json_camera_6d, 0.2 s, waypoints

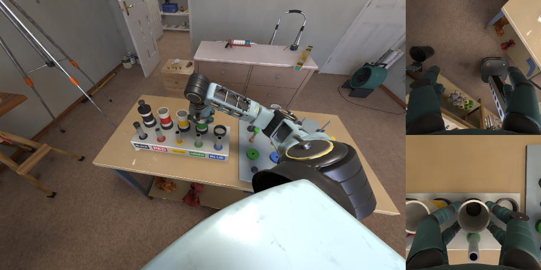R -6 -77 622, 6 29 95, 99 13 -10, 37, tips 19 -26 131, 19 27 131, -19 27 131, -19 -25 131. L -520 138 229, 0 62 79, 81 -46 36, 112, tips 19 66 131, 19 -66 131, -19 -66 131, -19 66 131. Base. Head -35 52. Camera 589, 0 -62 -79
{"right": {"position": [-0.006, -0.077, 0.622], "rotation": [0.149, -0.948, 0.281, 0.987, 0.126, -0.098], "gripper": 0.037, "thumb": [0.019, -0.026, 0.131], "index": [0.019, 0.027, 0.131], "middle": [-0.019, 0.027, 0.131], "ring": [-0.019, -0.025, 0.131]}, "left": {"position": [-0.520, 0.138, 0.229], "rotation": [-0.580, -0.641, 0.502, 0.815, -0.457, 0.357], "gripper": 0.112, "thumb": [0.019, 0.066, 0.131], "index": [0.019, -0.066, 0.131], "middle": [-0.019, -0.066, 0.131], "ring": [-0.019, 0.066, 0.131]}, "base": [0.000, 0.000, 0.000], "head": [-0.619, 0.906]}

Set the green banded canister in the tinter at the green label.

{"right": {"position": [-0.005, -0.078, 0.621], "rotation": [0.148, -0.948, 0.281, 0.987, 0.125, -0.098], "gripper": 0.042, "thumb": [0.019, -0.029, 0.131], "index": [0.019, 0.030, 0.131], "middle": [-0.019, 0.030, 0.131], "ring": [-0.019, -0.028, 0.131]}, "left": {"position": [-0.520, 0.138, 0.229], "rotation": [-0.580, -0.642, 0.502, 0.815, -0.457, 0.357], "gripper": 0.112, "thumb": [0.019, 0.066, 0.131], "index": [0.019, -0.066, 0.131], "middle": [-0.019, -0.066, 0.131], "ring": [-0.019, 0.066, 0.131]}, "base": [0.000, 0.000, 0.000], "head": [-0.619, 0.906]}
